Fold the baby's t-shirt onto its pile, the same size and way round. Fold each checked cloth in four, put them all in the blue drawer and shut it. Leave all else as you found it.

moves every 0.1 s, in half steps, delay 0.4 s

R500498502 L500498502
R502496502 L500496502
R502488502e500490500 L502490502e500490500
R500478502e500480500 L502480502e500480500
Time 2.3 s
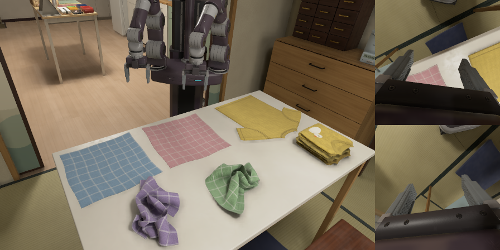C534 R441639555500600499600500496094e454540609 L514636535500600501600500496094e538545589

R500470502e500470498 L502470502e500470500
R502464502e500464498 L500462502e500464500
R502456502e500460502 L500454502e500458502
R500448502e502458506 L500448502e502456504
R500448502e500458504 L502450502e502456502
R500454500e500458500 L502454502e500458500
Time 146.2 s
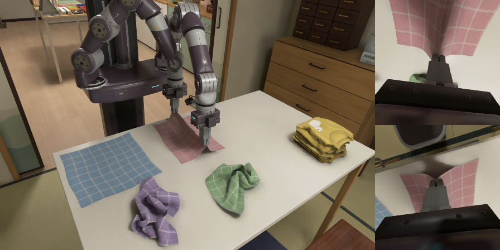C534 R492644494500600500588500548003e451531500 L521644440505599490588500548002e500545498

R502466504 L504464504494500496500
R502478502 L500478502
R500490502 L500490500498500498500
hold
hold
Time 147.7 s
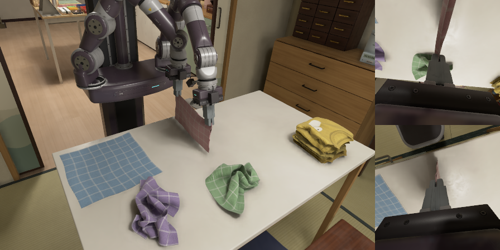C534 R494626496500600500588500548003e442524502 L523626441512597479588500548002e497533509

hold
hold
hold
hold
hold
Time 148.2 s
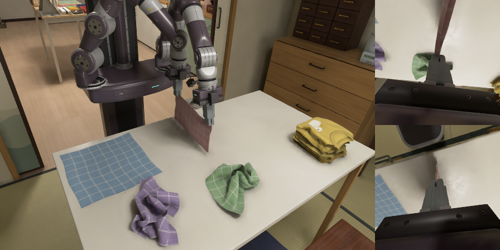C534 R494626496500600500588500548003e442524502 L523626441512597479588500548002e497533509

hold
R496502500 L496500500
R494504498500500498500 L494502498500500498500
R490508496502500496500 L490506496
R486510496 L486512494500500496500
R484514494502500496500 L482516492500500494500
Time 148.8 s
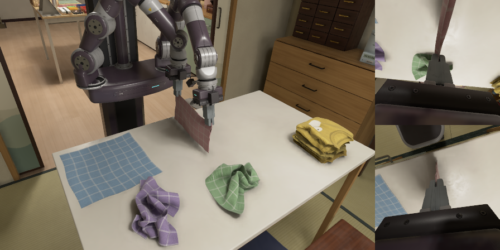C534 R494626496500600500588500548003e442524502 L523626441512597479588500548002e497533509

R480516492502500494500 L480516492502500494500
R480516490502500494500 L480516490502500494500
R478518490504500494500 L480518490502500494500
R476522490504500494500 L476522490502500492500
R474524488504500494500 L474524488502500492500
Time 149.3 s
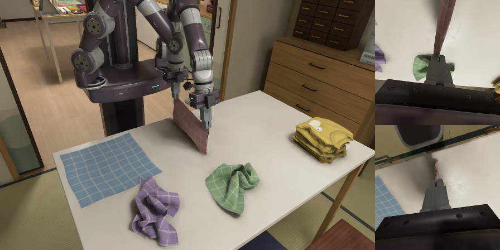C534 R492629495502600502588497548003e441524501 L521629440515597479588497548002e495535507

R472526488504500492500 L470526484502502492500
R468530486506500490500 L468530484502502490500
R466532484506500490500 L466532484502500488500
R466530484506500490500 L464532482504500490500
R466528484504500490500 L466530482504500490500
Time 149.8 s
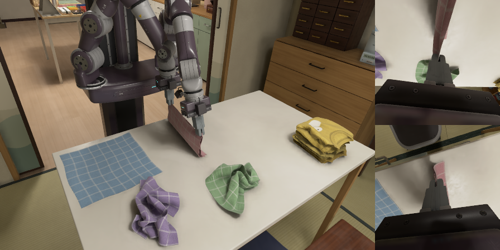C534 R486635491508600505587490548003e439523498 L515635437521596482587490548002e492539502

R468528484504500490500 L468528484504500490500
R470526486504500492500 L470526486504502490500
R470526486504500492500 L470526484502502490500
R470526486504498490500e484524476 L470526484502500490500
R470526486506498490500e478526480 L470526486504500490500e486522490
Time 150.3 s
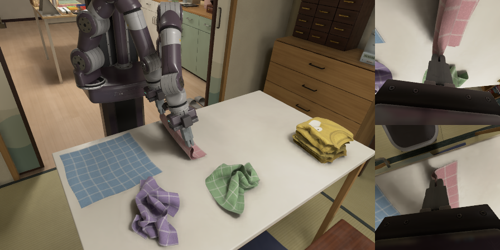C534 R477644487517598510586480547003e438525492 L506644432530594485586480547002e485547494

R472526488506500490500e472530484 L472524486504500490500e484514486
R474522488504500490500 L472524486504500490500
R474520488502500492500 L474522486504502490500
R478518492502500494500 L478518490502502492500
R486512496502500496500 L486510494
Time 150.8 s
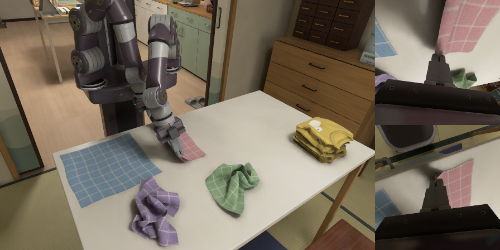C534 R469651482525596515584471546003e434531486 L498651427538592488584471546002e477556488

R492506498502500498500 L492506498500500498500
R496502500 L496502500
R498500502
hold
hold
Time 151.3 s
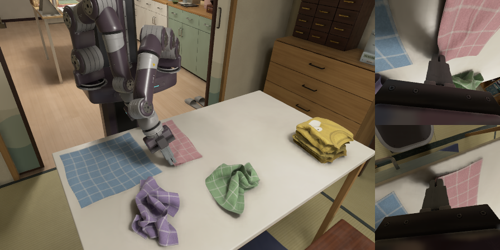C534 R463657479532593518581463545003e428537483 L492657424545589491582463545002e472564484

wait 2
R502498502 L502498502
L504500502
hold
L500498502
hold
R500498502500500500510 L500498502500500500510
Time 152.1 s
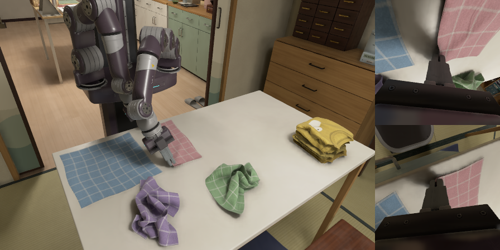C534 R462657478532593518582463545003e428538482 L491657424545589491581463545002e471564483

R498498502500500500506 L498498500500500500506
R496498500498500502504 L496498500500500502504
R494496498498500504500 L494496498498500504500
R490496498498500504504 L490496496496500506500
R488496494496500506500 L488496494496500506500
R484494492494500508500 L484494494496500508504
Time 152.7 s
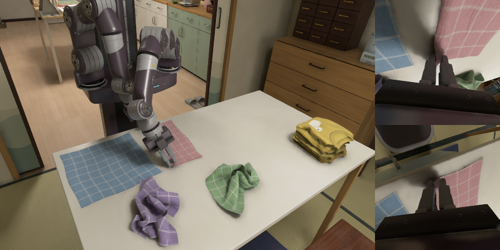C534 R462657478532593518582463545007e428538482 L491657424545589491581463544011e471565483

R480494492494500510500 L480492492494500510500
R480494490494500510503 L478492490494500510500
R482492492494500512500 L482492492494500512500
R486490494494500514500 L488488494492500514504
R490480498492500518500 L492476496490500516500
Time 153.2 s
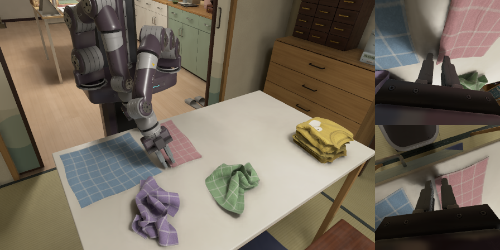C534 R459656477528595515583469546019e428535482 L488656422540591489583468545020e471564484

R496468500490500518504 L496468498490500516500
R498464502490500516500 L500462502490500516500
R498466504492498514500 L500460502492500514503
R498470500494496510500 L502466506496502510500
R496474496494496506503 L506474510498504506500
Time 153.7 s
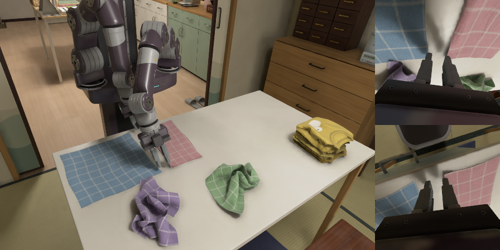C534 R455652474514599508587484547026e433527481 L484652419528594482587484547024e473557486

R498478494496492504500 L512478514500510504500
R500480490496486504500 L518480522502514504503
R498482486496480504500 L522480528502518504500
R498482484496476502503 L524480532502522504500
R500482484496474500500 L528480536504526504500
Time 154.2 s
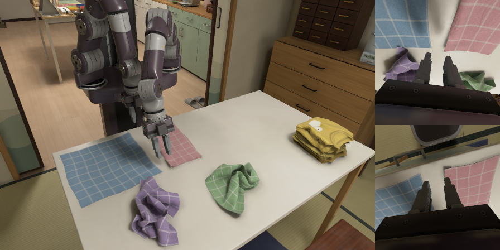C534 R454645474505600503587494550029e431522486 L484645420518595476588494547027e477550490

R502484482496472500500e482500506 L530482540504528504503e516484512
R502486480496470500500e482502506 L530484542504530504500e526472522
R502486480496468498500e484502502 L530486544506530502500e526474522
R502486480496466498500 L530488544506532502500e524480520
R504488480498466498503 L528490542506534502500e524484520
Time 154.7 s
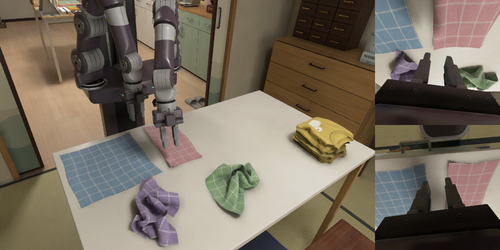C534 R454640470503600500575498566032e427520487 L490640428510597476596497529030e483542496

R506492482498468498500 L526492540506532500500e520486518
R506494480498468498503 L522492540506532500503e516488518
R506494482498470498500 L516494536506530500500e514492514
R508494486498472498500 L512496532504530498500e510492512
R510498486498472498500 L508498530504530498500e508494508
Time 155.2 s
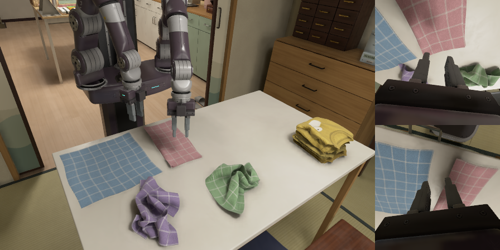C534 R455636464505600498552499586034e424520488 L499636439500598479600500499033e490535503

R512502488498472498500 L506500528504528498500e506496508
R518504488500470498500 L504504528504530498500e506498506
R522504488500468498503 L502506530504532498503e506498504
R524508490500468498500 L500508530504532498500e506498504
R526510492500468498500 L500510530502534498500e506500504
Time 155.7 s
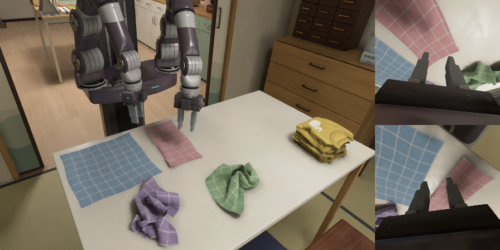C534 R457635459507600498525500597037e424520486 L503635448495598483596500470036e493532507

R528510492500466498500 L500510530502534498500e504500504
R530510490498466498500 L498510530502534498500
R530510492500468498500 L498510530504532498500
R528510494500470498500 L498510528504530498500
R526510494500474498500 L496512526502528498500
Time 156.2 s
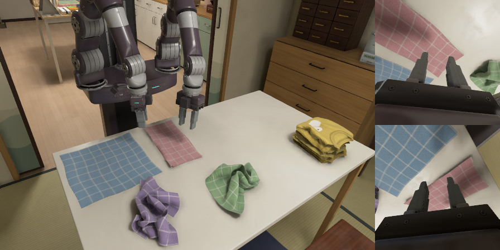C534 R463638455508600501495499600040e428524482 L504638455492599488582500443039e495532509

R524510494500476498500 L496510522500526498500
R520508496500478498500 L498506518500522498500
R516506498500482498500 L498506516502518498500
R512504500500488498500 L498504512502512498500
R508502500500494498500 L498502508500508500500
